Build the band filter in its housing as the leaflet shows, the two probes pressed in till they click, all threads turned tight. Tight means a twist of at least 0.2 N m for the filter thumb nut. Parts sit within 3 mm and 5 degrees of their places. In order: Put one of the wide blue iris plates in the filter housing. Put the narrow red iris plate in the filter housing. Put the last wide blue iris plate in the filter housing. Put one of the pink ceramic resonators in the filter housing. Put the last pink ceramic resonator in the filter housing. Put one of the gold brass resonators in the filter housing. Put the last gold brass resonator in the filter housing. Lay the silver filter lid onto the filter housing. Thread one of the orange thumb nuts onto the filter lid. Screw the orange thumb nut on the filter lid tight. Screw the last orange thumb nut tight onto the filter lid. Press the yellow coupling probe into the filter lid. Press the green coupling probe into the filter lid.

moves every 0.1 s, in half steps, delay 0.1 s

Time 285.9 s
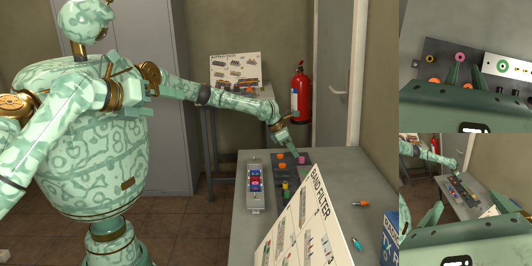C519 R476546441571536561571457443110e393571372 L585642559548588493484501401029e496579596

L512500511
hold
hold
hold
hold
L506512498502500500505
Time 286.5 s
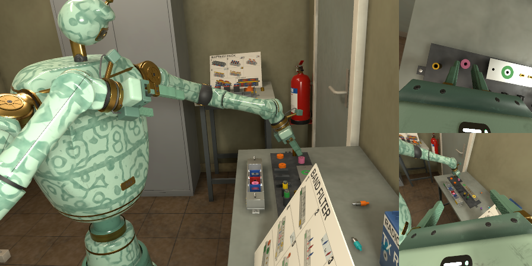C519 R476546441571536561571457443110e393571372 L587642561548587494485501401029e497579596

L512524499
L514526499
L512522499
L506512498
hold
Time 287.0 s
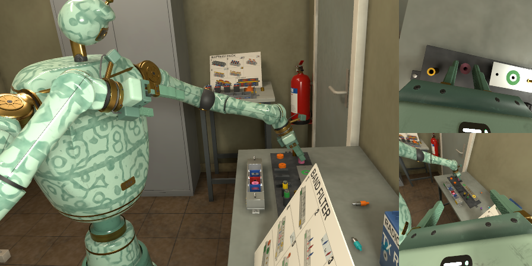C519 R476546441571536561571457443110e393571372 L590648560548588494484502401034e498583591

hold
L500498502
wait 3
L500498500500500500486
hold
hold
